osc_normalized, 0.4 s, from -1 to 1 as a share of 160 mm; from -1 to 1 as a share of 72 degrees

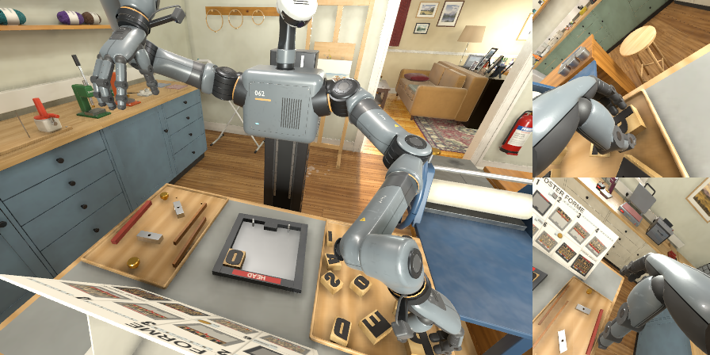R 508 -233 393, 0 0 -100, 100 0 0, 96, tips 17 -13 122, 29 106 123, 6 107 125, -18 107 121. L 652 434 32, 0 0 -100, 12 -99 0, 45, tips 17 -16 124, 26 -77 125, 6 -77 125, -13 -40 67. Base. Camera 945 201 538, -80 -23 -55, -29 96 2

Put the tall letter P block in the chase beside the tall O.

[0.000, 0.000, 0.000, 0.000, 0.000, 0.000, -1.00, 0.000, 0.000, 0.000, 0.000, 0.000, 0.000, 0.000, 0.000, 0.000, 0.000, 0.000, 0.000, 0.000, 0.000, 0.000, 0.000, 0.000, 0.000, 0.46, 0.000, -0.004, 0.001, -0.003, 0.004, 0.000, 0.000, 0.006, 0.001, 0.000, 0.000, 0.000, 0.000, 0.000, 0.000]
